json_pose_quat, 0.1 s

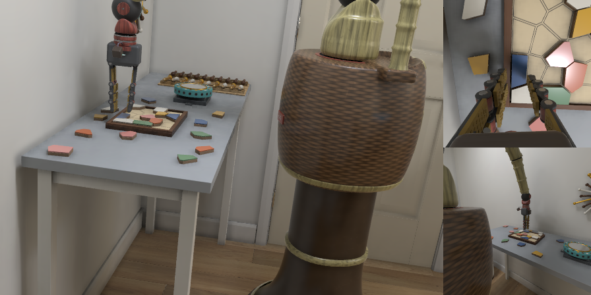R 653 -122 59, 0 0 -100, -99 16 0, 32. Base. Camera 601 1467 457, -15 -94 -30, -99 13 10
{"arm": {"position": [0.653, -0.122, 0.059], "rotation": [0.000, -0.648, 0.762, -0.001], "gripper": 0.032}, "base": [0.000, 0.000, 0.000]}

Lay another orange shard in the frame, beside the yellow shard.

{"arm": {"position": [0.668, -0.099, 0.063], "rotation": [0.000, -0.731, 0.682, 0.000], "gripper": 0.052}}
